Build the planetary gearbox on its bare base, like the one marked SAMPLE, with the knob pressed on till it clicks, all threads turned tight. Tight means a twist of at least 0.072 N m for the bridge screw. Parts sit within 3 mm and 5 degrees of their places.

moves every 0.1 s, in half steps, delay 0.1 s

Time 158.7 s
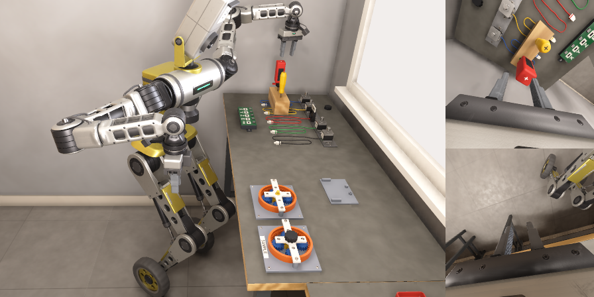C531 R471671472500600500504500600030e401630472 L583633696493599510417500445046e517589688

L531508493509430508500
L531510493507430509500
L533512493505430509500e565494471
L533512491503430512500e566492462
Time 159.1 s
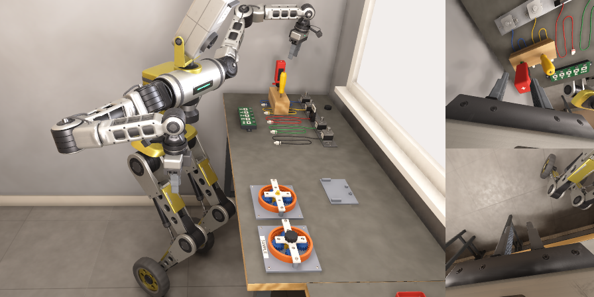C531 R471671472500600500504500600030e401630472 L590635694481598509457500410046e530587682

L533514491502428508500
L535516490501430504500
L535518492500430500500
L537520491502430499500
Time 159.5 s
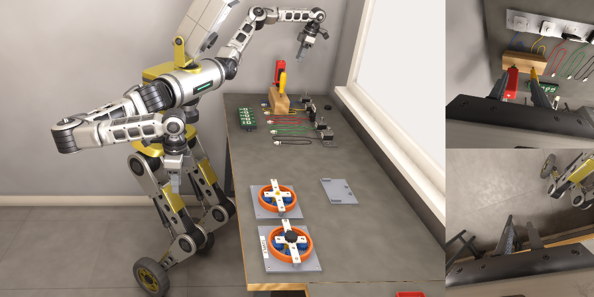C531 R471671472500600500504500600030e401630472 L597638692474596497511500401046e543589677

L537520491500430500500
L537522491500430500500
L539524491500430500500
L541524490500430500500
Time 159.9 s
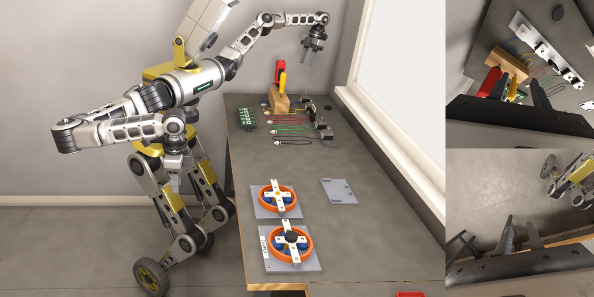C531 R471671472500600500504500600030e401630472 L606643690479596484561500421046e550595675

L541524492502430499500
L541526492502428499500
L541530492500428500500
L542532494500430500500
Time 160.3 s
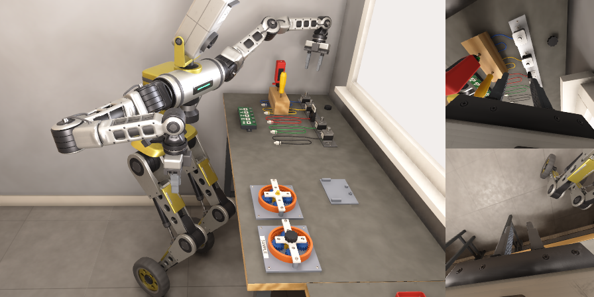C531 R471671472500600500504500600030e401630472 L615649688490597476593500464046e554599673

L544532494500430500500
L544534494499430498500
L544536494500430500500
L544540494500430500500
